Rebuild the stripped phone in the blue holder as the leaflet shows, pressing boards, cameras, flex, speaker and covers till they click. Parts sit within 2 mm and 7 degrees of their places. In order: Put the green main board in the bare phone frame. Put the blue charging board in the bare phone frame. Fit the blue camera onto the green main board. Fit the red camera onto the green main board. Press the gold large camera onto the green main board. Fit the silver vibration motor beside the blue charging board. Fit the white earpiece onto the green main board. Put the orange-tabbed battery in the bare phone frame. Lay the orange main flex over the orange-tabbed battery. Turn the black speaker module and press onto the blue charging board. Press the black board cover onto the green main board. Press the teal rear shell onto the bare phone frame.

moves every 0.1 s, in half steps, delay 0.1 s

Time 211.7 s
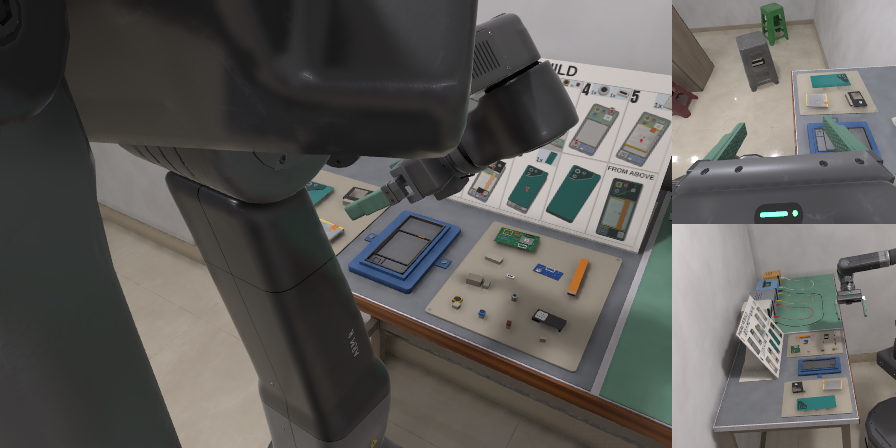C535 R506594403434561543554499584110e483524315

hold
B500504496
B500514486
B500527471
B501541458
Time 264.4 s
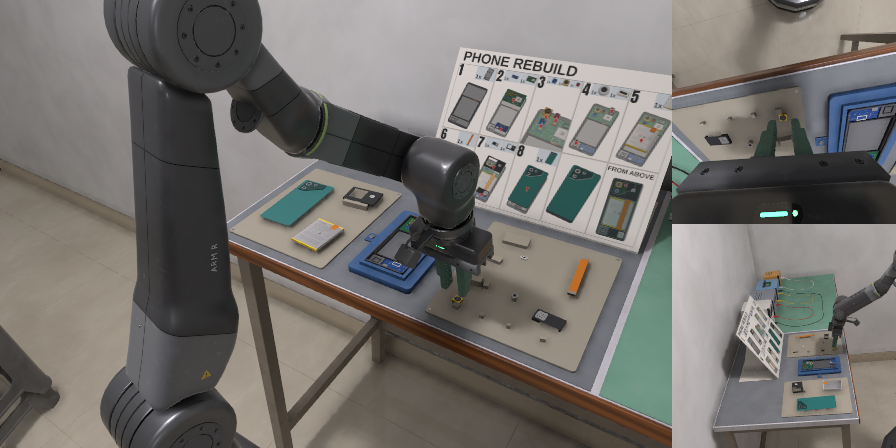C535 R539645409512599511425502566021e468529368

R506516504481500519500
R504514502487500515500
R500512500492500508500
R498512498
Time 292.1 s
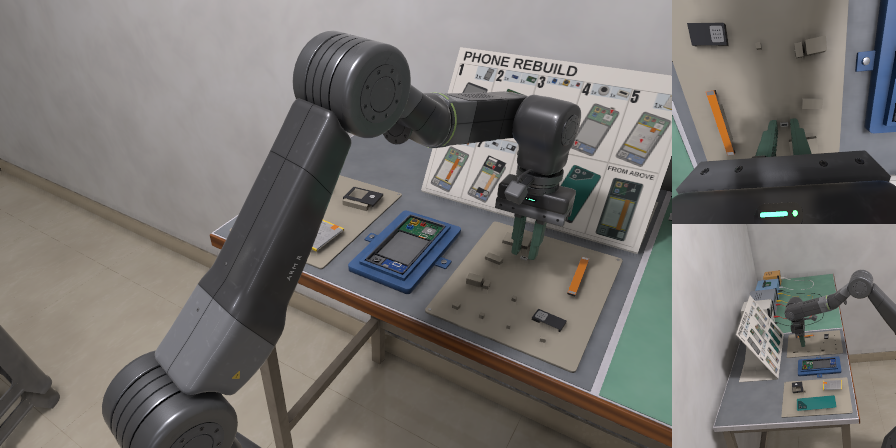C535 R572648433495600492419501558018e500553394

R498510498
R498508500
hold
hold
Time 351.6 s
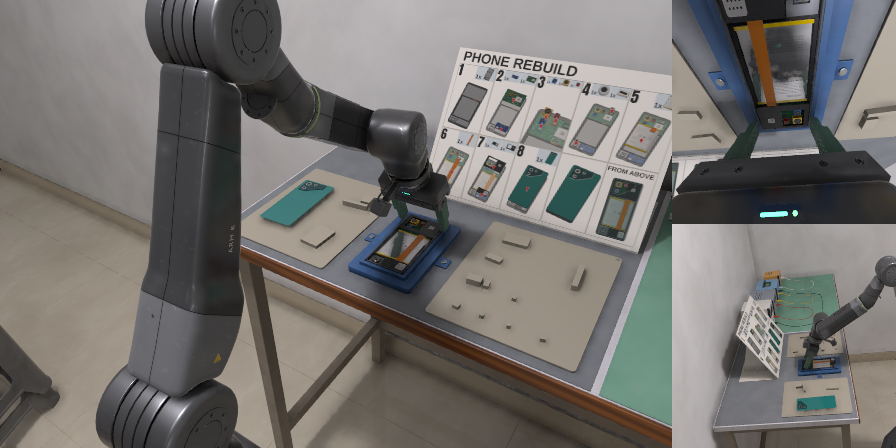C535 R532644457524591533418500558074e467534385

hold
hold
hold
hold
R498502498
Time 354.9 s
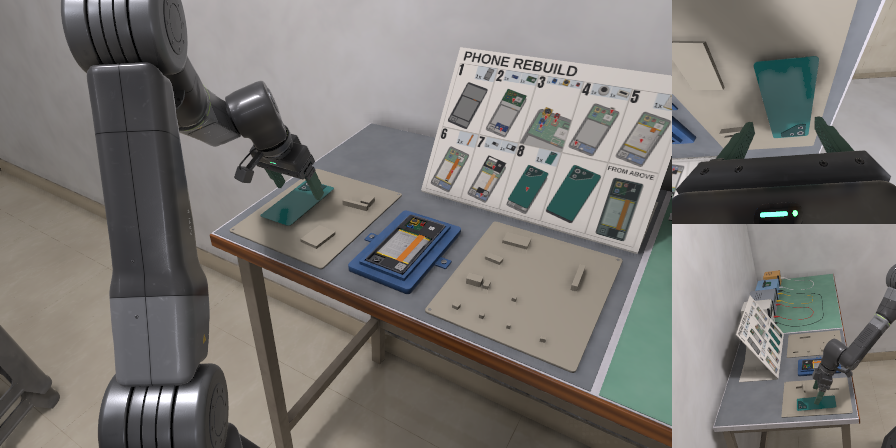C535 R473642486523591535417500555087e444534392

hold
hold
hold
hold
R504498496
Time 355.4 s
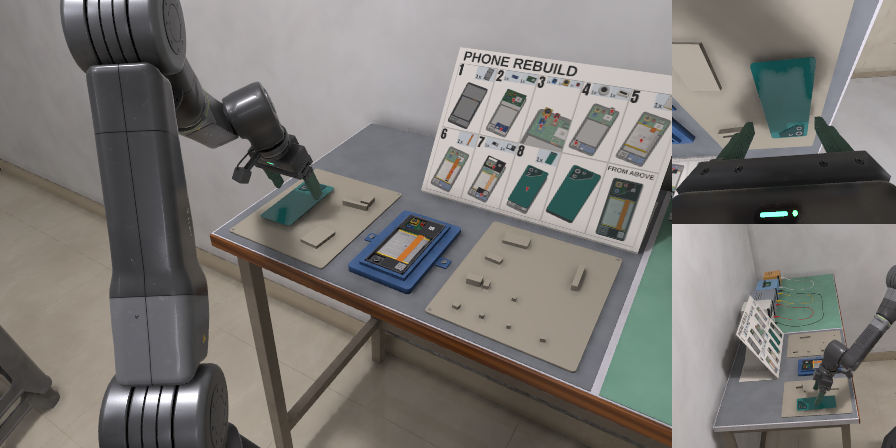C535 R472642486523591535417500555087e443534393

hold
hold
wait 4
R496516506
R495530514
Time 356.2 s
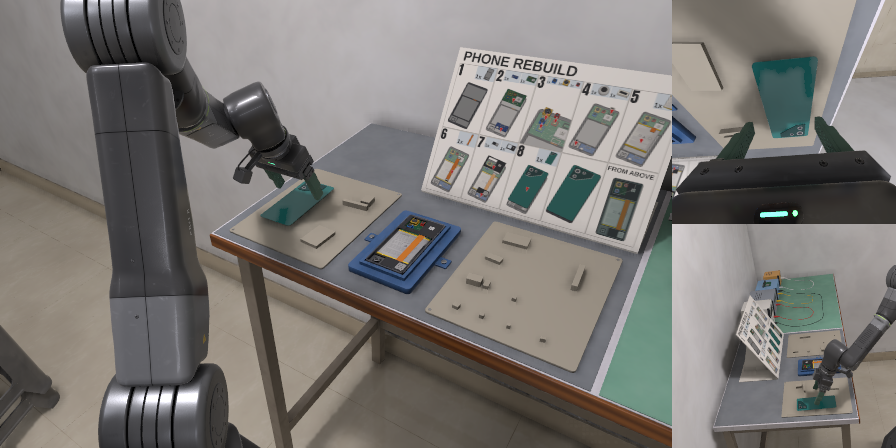C535 R473642486523591535417500555087e443535394

R499530514500500498500
R502518508
R502510502
R502506500
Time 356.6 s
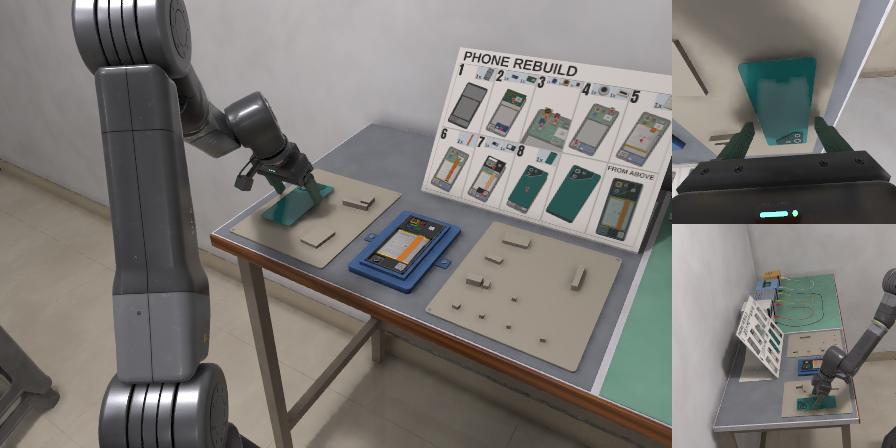C535 R472647488524591535417501555087e443537398

hold
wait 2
R502498498500500500483
hold
R500498498
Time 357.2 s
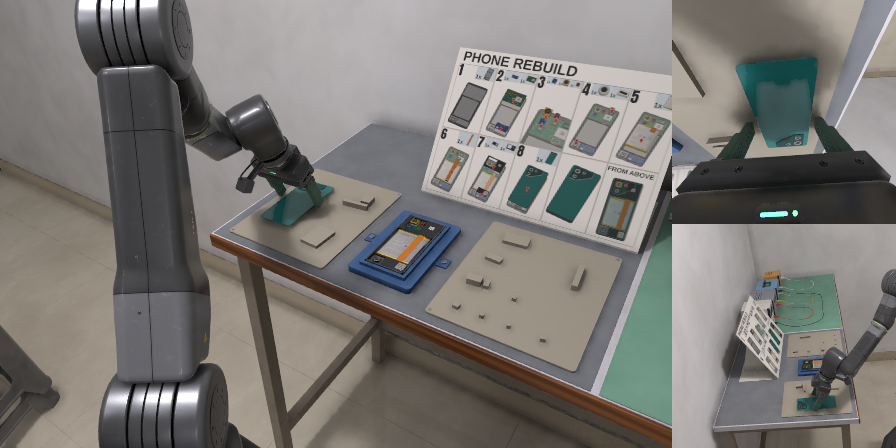C535 R473648489524591535417501555087e443537399

hold
hold
hold
R500498498500498500494
hold
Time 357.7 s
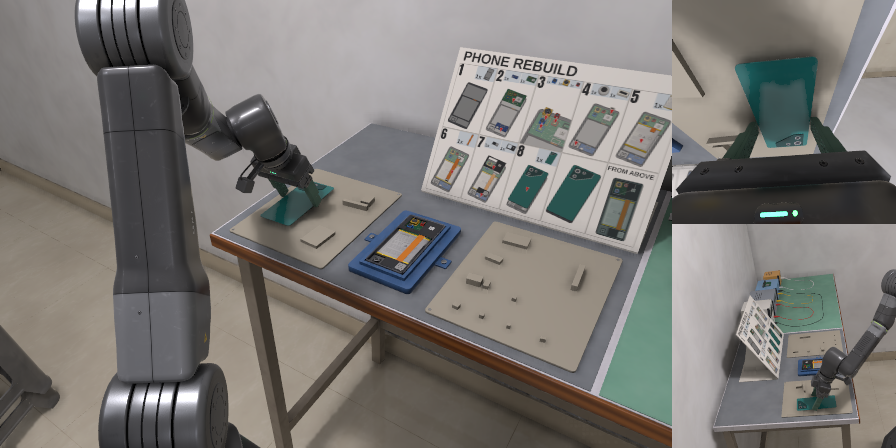C535 R473648489524591535417501555075e443537398

hold
R502492498
R504484496502500502500
R511472487502498508500
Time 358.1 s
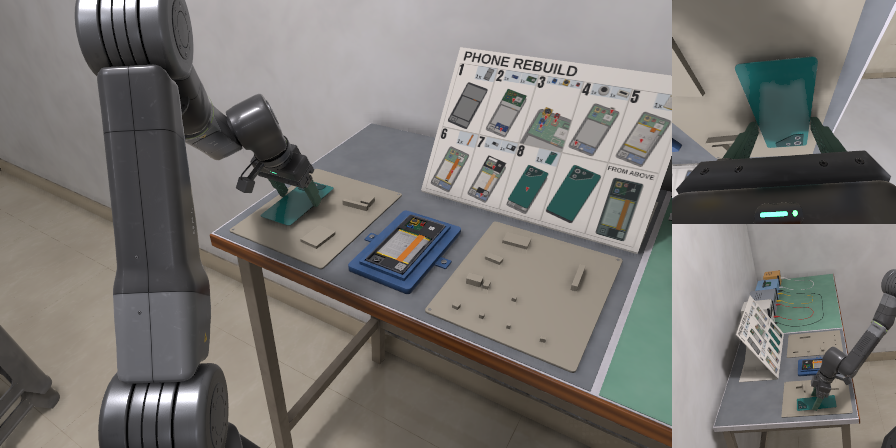C535 R473648489524591535416501555075e443537398

R525466476505494512500
R547466457505492516500
R568468440505494516500
R580474431505498510500
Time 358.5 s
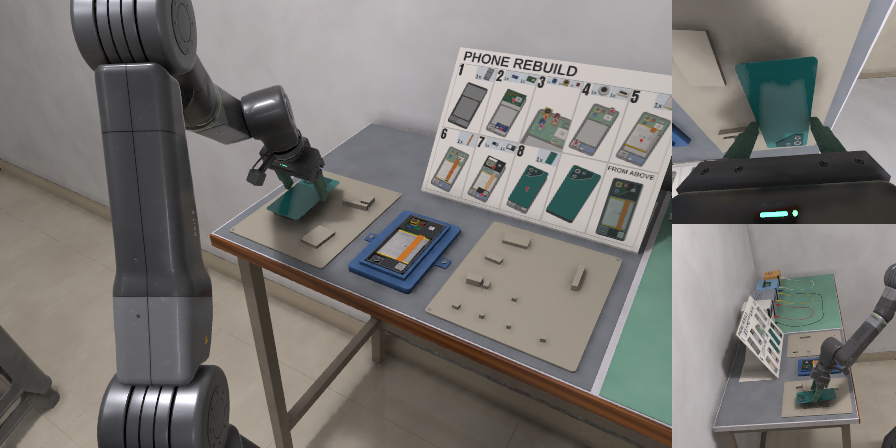C535 R480641483514591539414491551075e449532388

R584484427
R586494427498502496500
R588498427496506494500
R586504425495508490500
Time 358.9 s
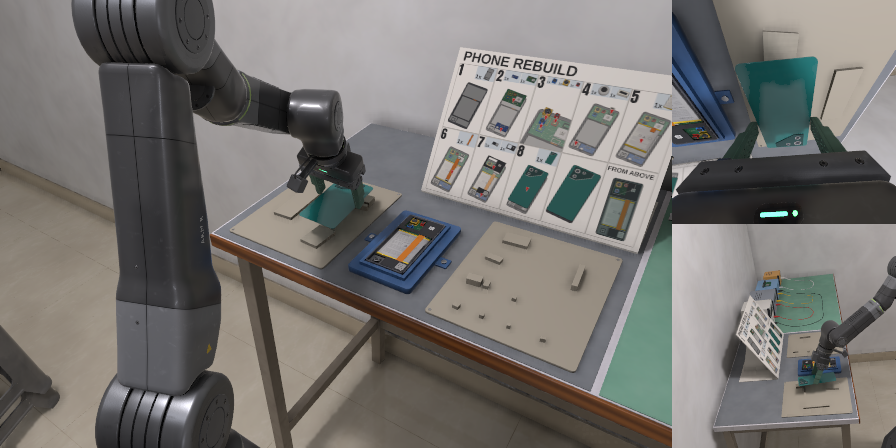C535 R496638469512591540415488551075e453530381

R586508425493508488500
R584512427493508488500
R580516433495506490500
R563518446498504492500
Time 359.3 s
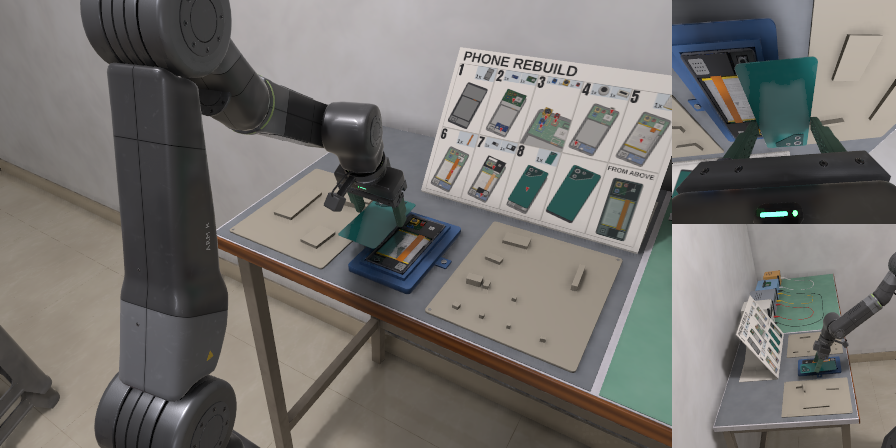C535 R517640452521591535417497556075e459529376

R542518463
R521512481500502496500
hold
hold
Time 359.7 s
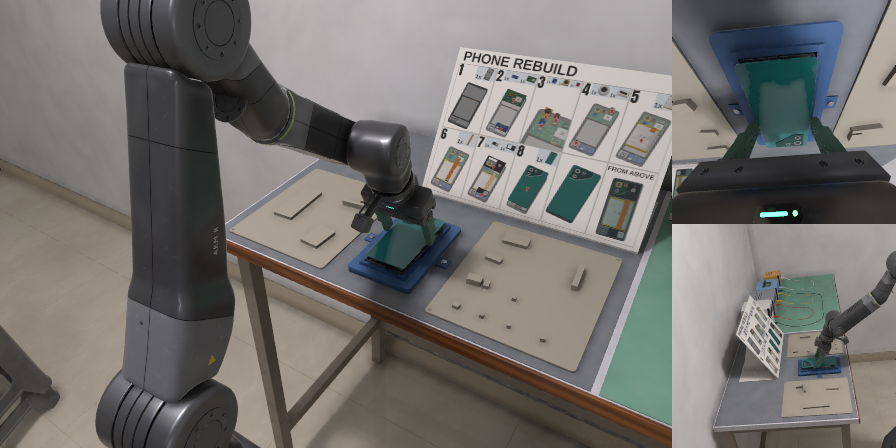C535 R524644446524591535418500557075e461529376

hold
hold
hold
R498498500
hold
R498498500
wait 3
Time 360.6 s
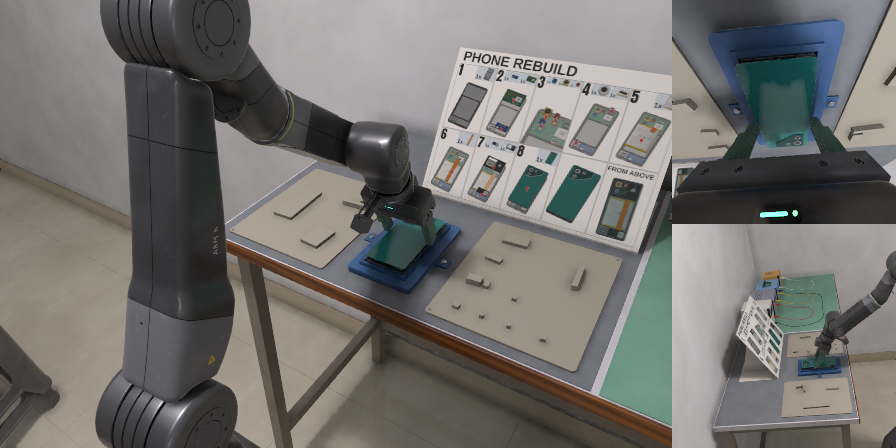C535 R524643446524591534418500558075e461529376

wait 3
R498502498500502500500
R498506500
R500506500500502498500
R500504500
R498502498
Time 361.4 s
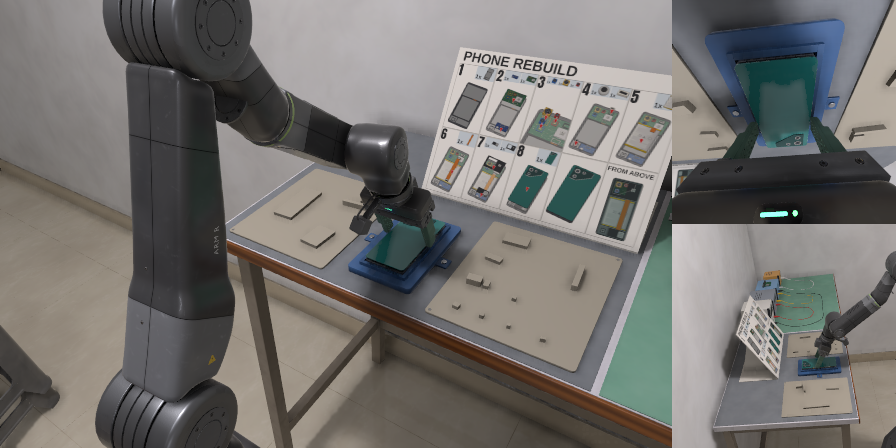C535 R524645446526591534419501559075e462530377

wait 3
R500498498500500500510
R500498498500500500507
hold
hold
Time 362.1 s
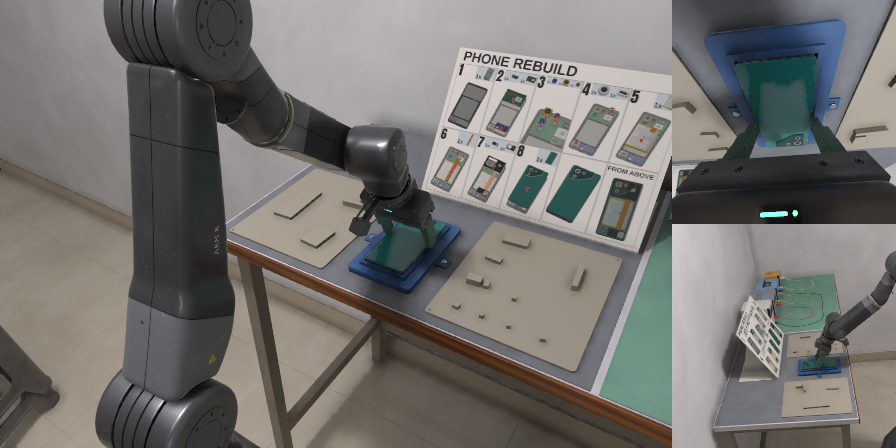C535 R524645446526591534419501559075e462530377

hold
hold
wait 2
R500492500
R500486500500500500460
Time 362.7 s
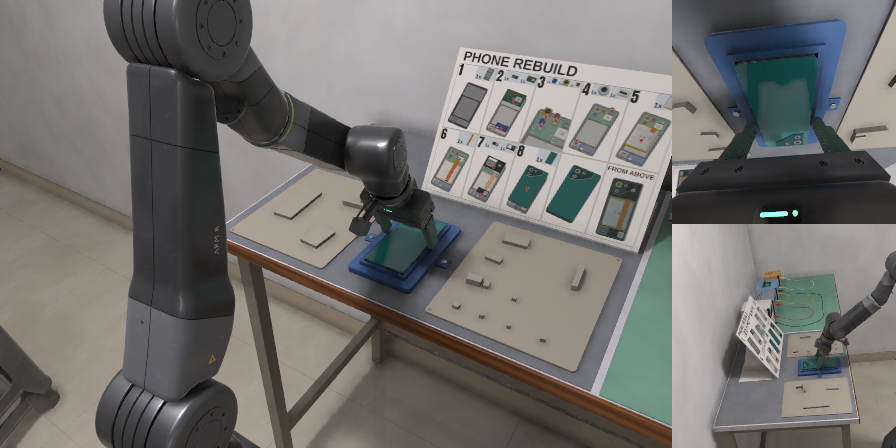C535 R524644446526591534419501559082e461530377

R498488498500500500460
R498496498500500500460
R498500498500500500466
hold
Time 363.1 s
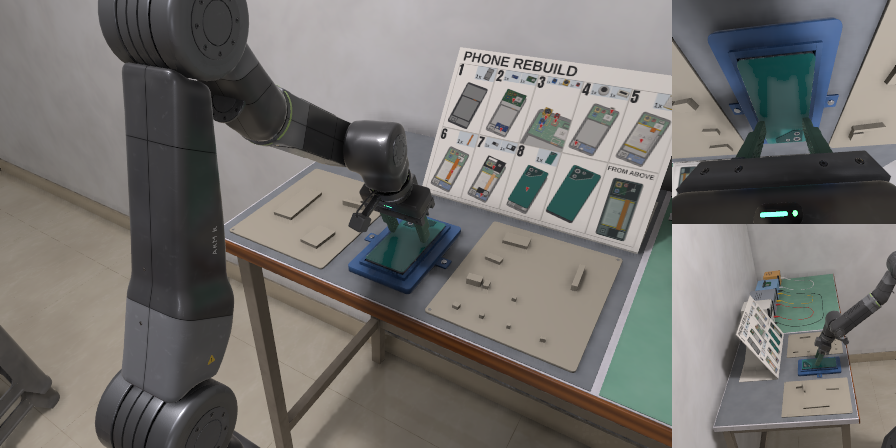C535 R524643446526591534419501559042e461529376

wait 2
R500502498
R500508498
R500508498
R500506500
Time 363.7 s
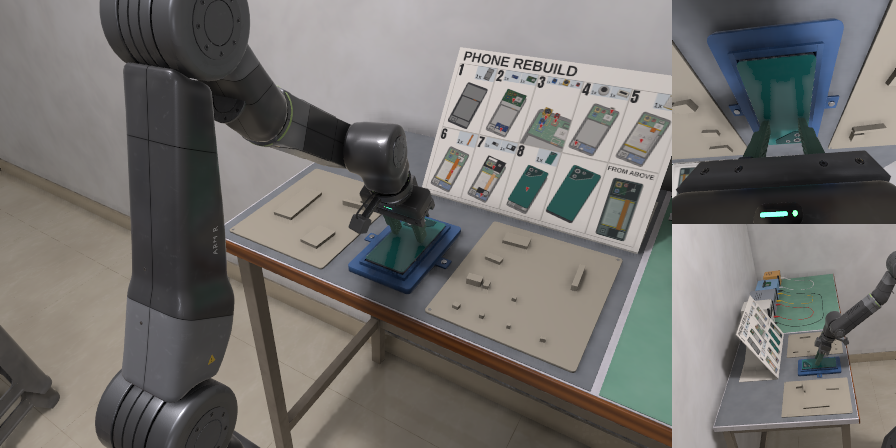C535 R524644446526591534419501559040e461529376

R500510500
R500516502
R502524502
R502530504
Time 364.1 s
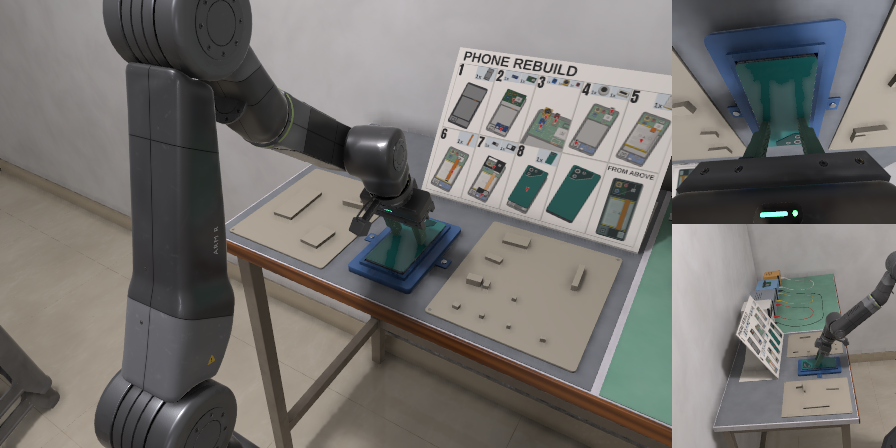C535 R524645446526590535419501559040e462530377

hold
R502530502
hold
hold
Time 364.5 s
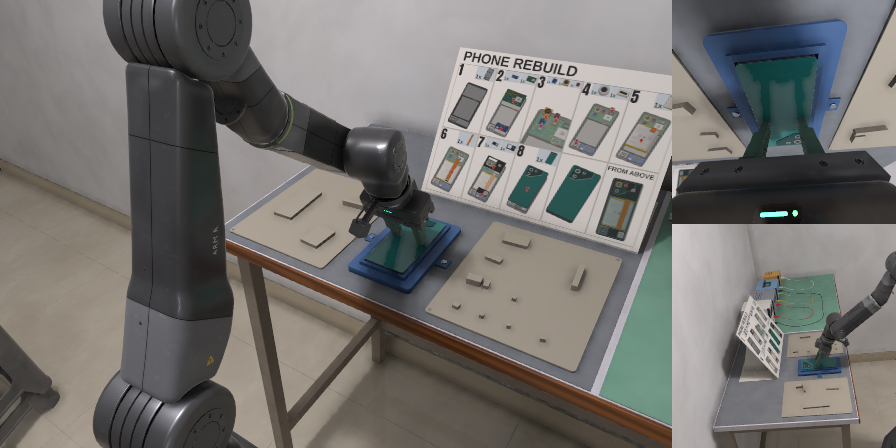C535 R524645446526590535419500559040e462530377

R502506500
R500484496498500502540
R495462486498500502540
R486444475498500502540
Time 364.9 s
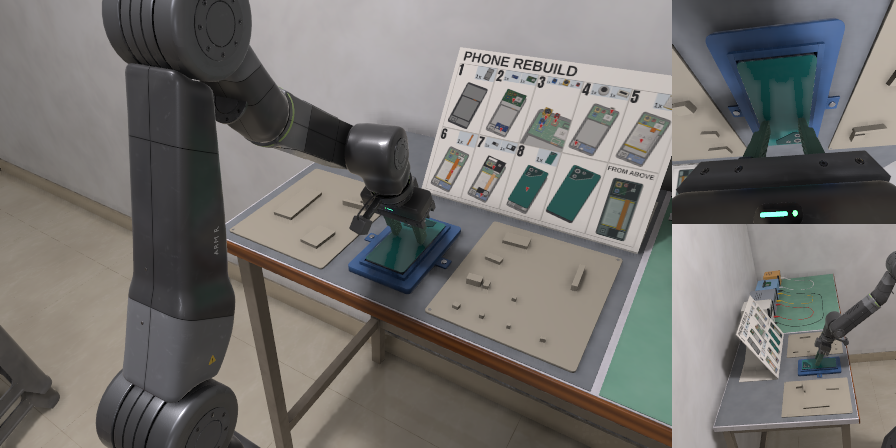C535 R524643446525591534419500559042e461530376

R476434461500500502540
R469428452500500502536
R467426448498500504500
R471430454
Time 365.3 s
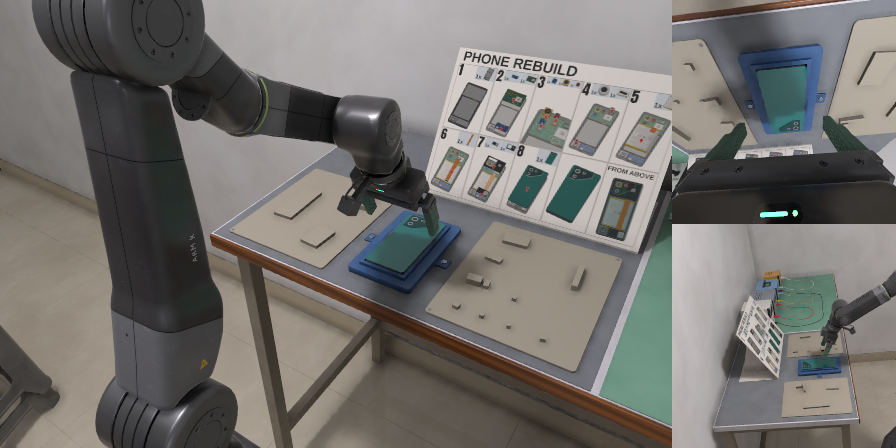C535 R518627436523591534419499559110e451524359

R480440467498498504500
R489456481
R496476492
hold
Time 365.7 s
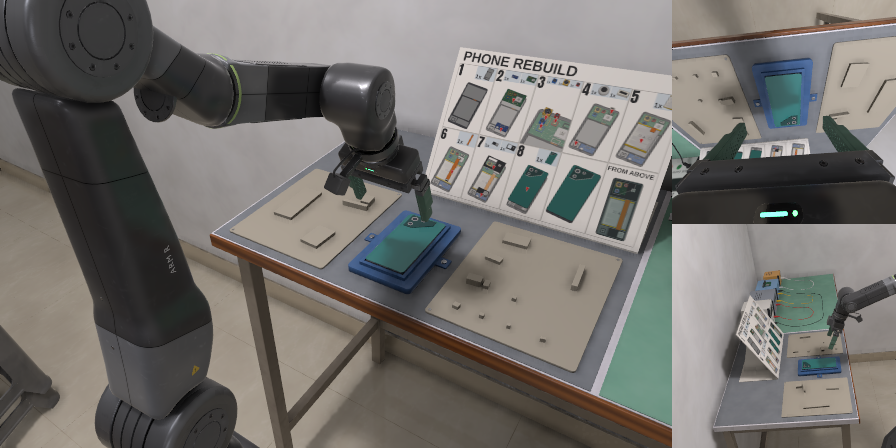C535 R515617431521592533419498558110e446523350

hold
hold
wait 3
R500502500
hold
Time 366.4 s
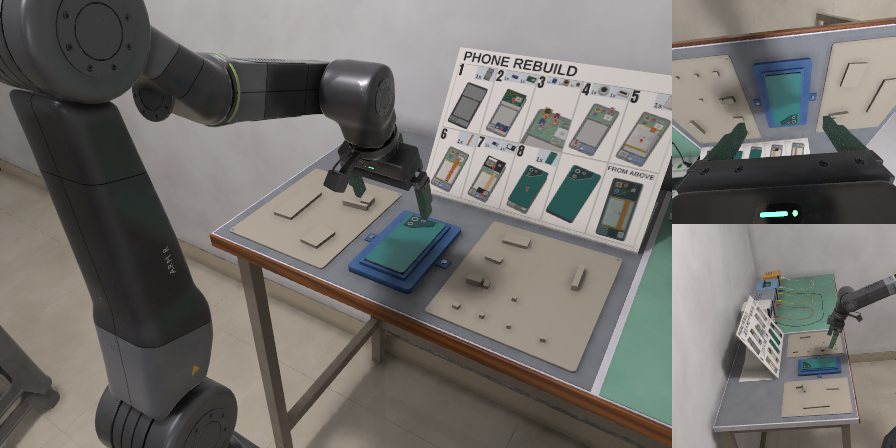C535 R515617431521592533419498558110e446523351

R500500500
hold
hold
hold
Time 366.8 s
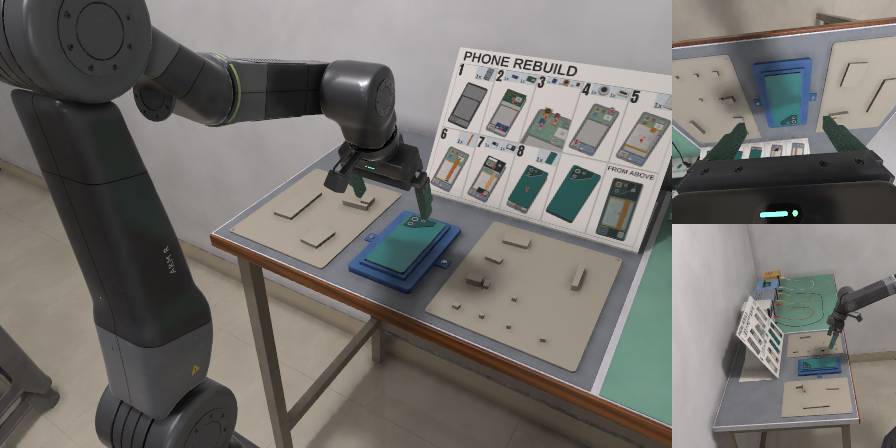C535 R515617431521592533419498558110e446523351

hold
hold
hold
hold
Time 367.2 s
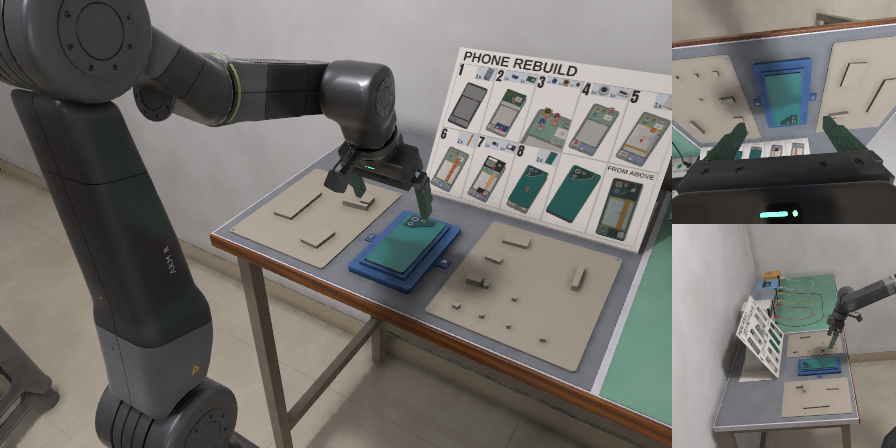C535 R515617431521592533419498558110e446523351

done
